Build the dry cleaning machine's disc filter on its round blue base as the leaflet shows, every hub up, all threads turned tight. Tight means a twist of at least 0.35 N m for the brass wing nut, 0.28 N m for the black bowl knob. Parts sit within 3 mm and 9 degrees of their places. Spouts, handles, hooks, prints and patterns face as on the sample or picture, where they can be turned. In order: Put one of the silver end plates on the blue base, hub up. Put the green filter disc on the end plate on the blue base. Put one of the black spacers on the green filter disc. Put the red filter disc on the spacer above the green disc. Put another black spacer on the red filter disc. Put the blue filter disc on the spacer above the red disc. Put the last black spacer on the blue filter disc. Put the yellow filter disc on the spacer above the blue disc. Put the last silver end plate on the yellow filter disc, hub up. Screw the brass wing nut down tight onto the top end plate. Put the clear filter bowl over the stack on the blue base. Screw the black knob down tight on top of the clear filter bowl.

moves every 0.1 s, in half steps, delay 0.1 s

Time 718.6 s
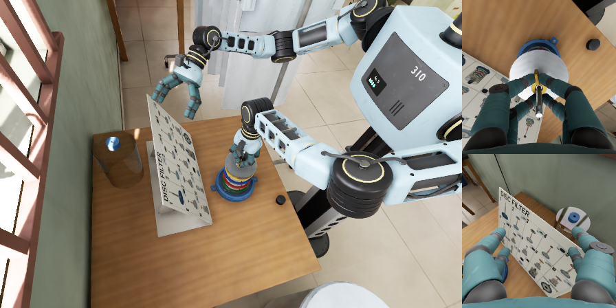C555 R477631383462562431413501549099t519442631i519558631m481558631r481442631e567614452 L535664364500600500576500435000t519505630i519489630m481496630r481511630e572586300

hold
hold
hold
hold
L501482494t500478487i500533478m500530478r500468479
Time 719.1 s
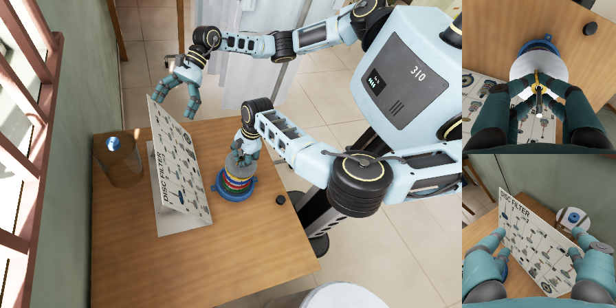C555 R477631383462562431413501549099t519442631i519558631m481558631r481442631e567614452 L535664364500600500560500420000t519505630i519489630m481495630r481511630e572586300

L501470494500494500500t500492496i500513494m500511494r500488494
L501462494500466500500t500501500i500499500m500499500r500501500
L503458497501434502500t500503500i500497500m500497500r500503500
L503464497501402502500t500504499i500495499m500497499r500506500
L504484499500382500500t500514500i500488500m500487499r500512500
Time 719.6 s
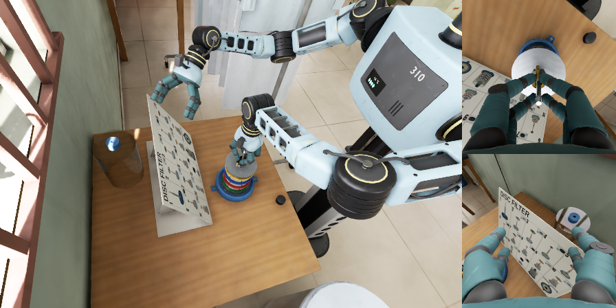C555 R477630383462562431413501549099t519442631i519558631m481558631r481442631e567614452 L535660363500600500577500436003t519507630i519488631m481492631r481512630e572584299

L500498500500372498500i500492500m500487500r500508500
L498502500500370500500
L500500498500370500500
L503500497500370500500
L505498497500370500500
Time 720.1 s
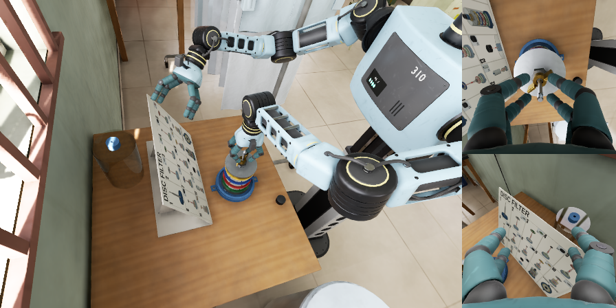C555 R477631383462562431413501549099t519442631i519558631m481558631r481442631e567614452 L535659363500600500597500524026t519521631i519479631m481479631r481521631e572585299

L504498499500370500500
L502498499500370500500
L502500499500370500500
L502500499500370500500e504518501
L504500499500370500500
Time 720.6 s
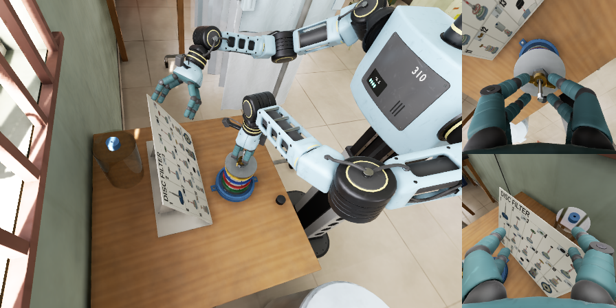C555 R478631383462562431413501549099t519442631i519558631m481558631r481442631e567614452 L535659363500600500535500594026t519521631i519479631m481479631r481521631e573587298

L502498499500370500500
L504500499498372500500
L502504499498382500500
L502514499500398500500
L502524499500432500500
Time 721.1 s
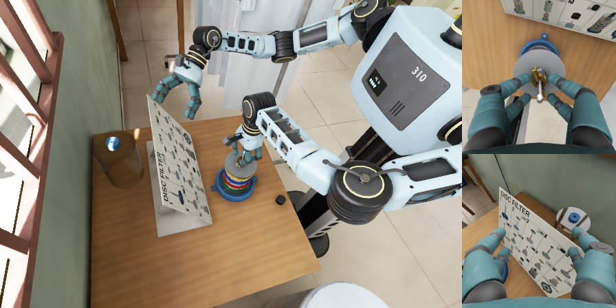C555 R478631383462562431413501549099t519442631i519558631m481558631r481442631e567614452 L535659363500600500446500584026t519521631i519479631m481479631r481521631e574590298

L502530499
L504522499
hold
hold
hold
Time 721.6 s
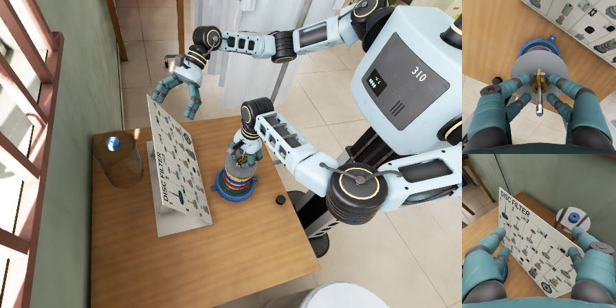C555 R478631383462562431413501549099t519442631i519558631m481558631r481442631e567614452 L535664363500600500429500570026t519521631i519479631m481479631r481521631e575593299

L502500499500502502500t500496500i500504500m500504500r500496500
L500500498500506500500
L502500499500508500500
L503498497500512500500t500496500i500504500m500504500r500496500
L502498499500532500500t500496501i500504501m500504501
L502498499500556500500r500496501
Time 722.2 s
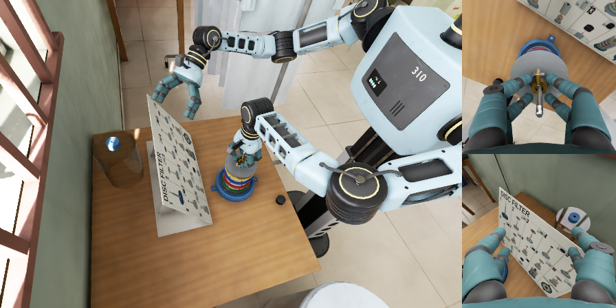C555 R478631383462562431413501549099t519442631i519558631m481558631r481442631e567614452 L535664363500600500432500573018t519517631i519483631m481483631r481517630e575593299

L502498499500586500500t500496500i500504500m500504500
L502498499502610500500t500494500i500506500m500505500r500501501
L503500497502626500500i500501500m500506500r500501500
L503500497502634500500t500495500i500500499m500505500
L504500499500636500500t500495500m500505500
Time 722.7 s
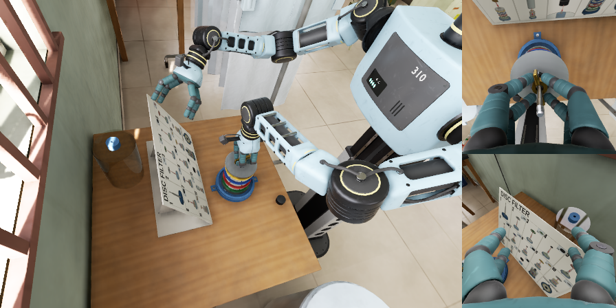C555 R478631383462562431413501549099t519442631i519558631m481558631r481442631e567614452 L535664363500600500488500599007t519509631i519486632m481489631r481516632e574591299

L504500499500636500500t500499500i500503499m500502500r500497499
L504500499500634500500t500489494i500521491m500517491r500479491
L505500497502634500500t500479486i500537478m500531478r500464479
L503498497502632500500t499472480i500544466m500538467r500457468
L503498497502630500500t499474481i500542467m500536468r500460470
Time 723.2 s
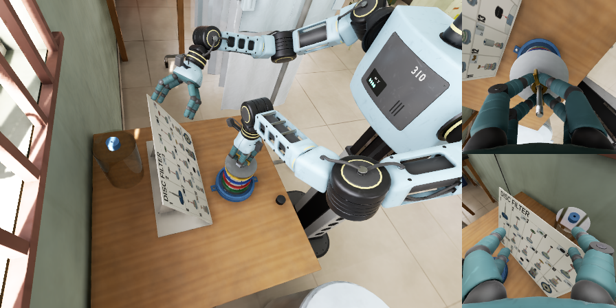C555 R477631383462562431413501549099t519442631i519558631m481558631r481442631e567614452 L535665364500600500577500563000t519505630i519488631m481496630r481513630e573588300

L503496497500616500500
L503496497500600500500
L503496497500588500500
L503496497502580500500
L503496497502572500500
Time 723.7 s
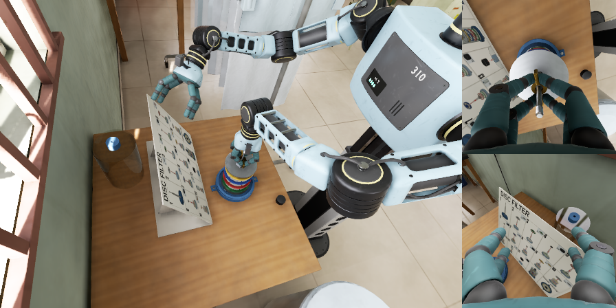C555 R477631383462562431413501549099t519442631i519558631m481558631r481442631e567614452 L535665364500600500599500485000t519504629i519489631m481496629r481512630e573587300

L503496495500562500500
L503496495500542500500
hold
hold
hold
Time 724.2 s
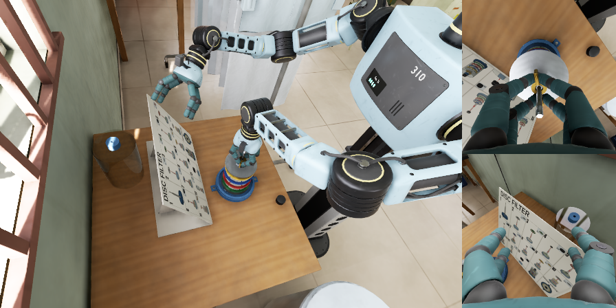C555 R477631383462562431413501549099t519442631i519558631m481558631r481442631e567614452 L535665364500600500585500447000t519504629i519489631m481496629r481512630e572586300

hold
L503482495t500486492i500524487m500521487r500478488
L503468495500492500500t500501500i500501500m500501500r500501500
L503462497500464500500t500502500i500498500m500498500r500502500
L503460497500432502500t500504500i500496500m500497500r500504500
L505472497500400502500t500511500i500489499m500488499r500511500
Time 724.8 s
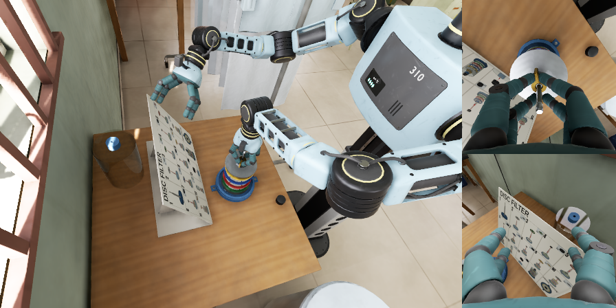C555 R477631383462562431413501549099t519442631i519558631m481558631r481442631e567614452 L535662363501600500588499452003t519507630i519488631m481493631r481513631e572585299

L502490499500382500500t500514501i500491500m500486501r500509501
L500498500500372500500i500494500r500505501
L498502500500368500500
L502500499500368500500m500497500
L505500497500368500500m500498500
